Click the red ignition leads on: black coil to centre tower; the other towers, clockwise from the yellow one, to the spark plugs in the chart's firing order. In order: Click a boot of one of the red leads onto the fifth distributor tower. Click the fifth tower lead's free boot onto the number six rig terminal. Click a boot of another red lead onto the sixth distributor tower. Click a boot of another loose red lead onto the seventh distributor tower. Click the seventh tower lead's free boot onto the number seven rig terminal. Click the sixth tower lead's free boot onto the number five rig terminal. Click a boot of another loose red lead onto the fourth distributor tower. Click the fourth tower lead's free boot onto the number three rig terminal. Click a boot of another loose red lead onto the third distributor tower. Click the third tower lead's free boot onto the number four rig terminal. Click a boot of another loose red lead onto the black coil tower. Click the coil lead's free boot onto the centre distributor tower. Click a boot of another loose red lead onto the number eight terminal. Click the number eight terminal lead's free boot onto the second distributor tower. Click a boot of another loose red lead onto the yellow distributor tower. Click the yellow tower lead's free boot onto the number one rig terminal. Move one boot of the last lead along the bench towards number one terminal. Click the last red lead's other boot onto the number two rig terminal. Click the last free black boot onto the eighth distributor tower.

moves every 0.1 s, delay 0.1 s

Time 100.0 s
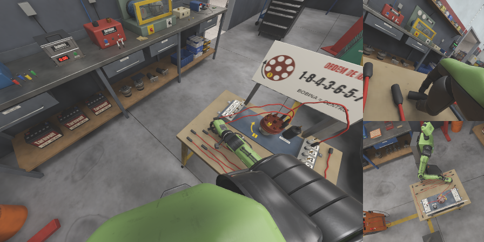C556 R551667352487591539483459589006t514532624i519562626m506544569r490541560e593614248 E482556

Ri497503500m500500504r500500504
Rt501498500i497502500m500500504r500500504
Rt501499500i498501500m500500503r500500503
Rt501504500i499497500
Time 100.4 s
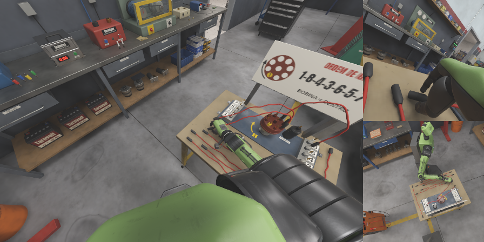C556 R551667352487591539483459589011t515528624i516566626m506544573r490540564e593614248 E482556

Rt500505500i499495500
Ri500494500
Rt500504500i500494500
Rt500504500i501493500
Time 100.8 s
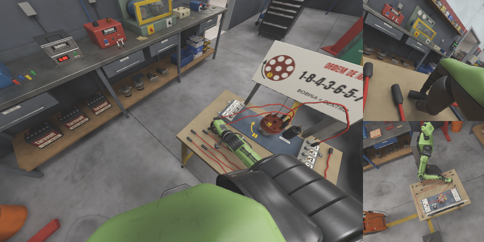C556 R551667352487591539483459589005t515532624i516561626m506544574r490540566e593614248 E482556

Rt501503499i501495498
Rt501511496i502487495m500500498r500500498
Rt502520492i503480491m500500497r500500497
Rt502523491i503480491m500500497
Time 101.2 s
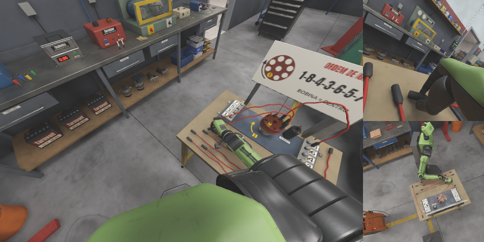C556 R551667352487591539483459589003t515533624i516558625m506544573r490540565e593614248 E482556

Ri504479491m500500497r500500497
Rm500500497r500500497
Rt503522492m500500497
Rm500500497r500501497
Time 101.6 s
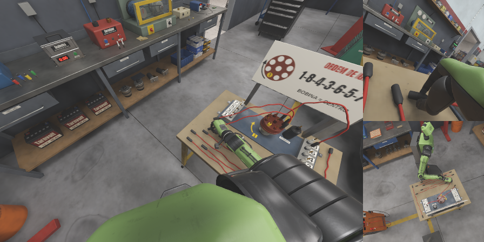C556 R551667352487591539483459589002t515534624i516558625m506544569r490540561e593614248 E482556

R500498500
R501490500502497497500m500500497r500501497
R502480502504493494500
R505475506505491490500m500500497r500501498
